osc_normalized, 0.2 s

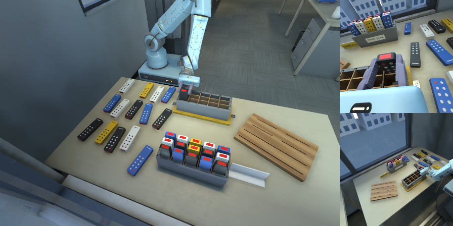R 444 297 130, 98 0 -20, 0 -100 0, 39. Base. Camera 999 465 624, -61 -26 -75, -33 94 -5

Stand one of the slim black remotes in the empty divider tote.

[-0.001, -0.003, 0.006, 0.006, -0.005, -0.002, 0.96, 0.000, 0.000, 0.000]
